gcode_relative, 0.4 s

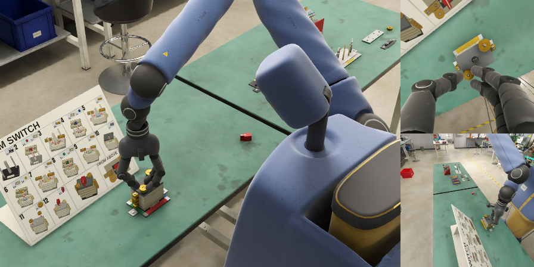R 516 130 113, -1 1 -100, -51 -86 0, 13, tips 0 -19 176, 15 17 178, -15 17 178. Base. Camera -477 835 1236, 57 -54 -62, -69 -73 0

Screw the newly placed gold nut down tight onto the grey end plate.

G91 G1 X-2.6 Y0.2 Z-0.5 A0.2 B-0.2 C42.3 S13.1
